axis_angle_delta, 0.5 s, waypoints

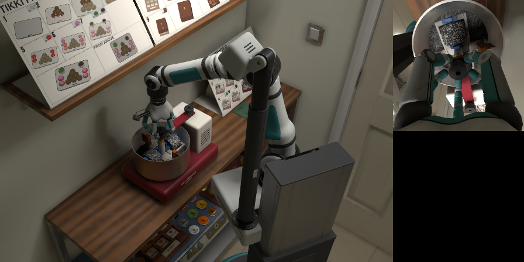R 416 324 1103, 0 0 -100, 78 -63 0, 48, tips 0 -31 146, 30 -10 147, 19 25 147, -19 26 147, -31 -10 147. Base. Camera -832 675 2286, 68 -28 -68, -37 -93 0

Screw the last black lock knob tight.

position: 0.0 0.1 0.0; rotation: 0.00 0.00 1.00 58.5; gripper: 4.7; thumb: 0.0 0.0 0.0; index: 0.1 0.0 0.0; middle: 0.0 0.0 0.0; ring: 0.0 0.0 0.0; little: 0.0 0.0 0.0
base: 0.0 0.0 0.0
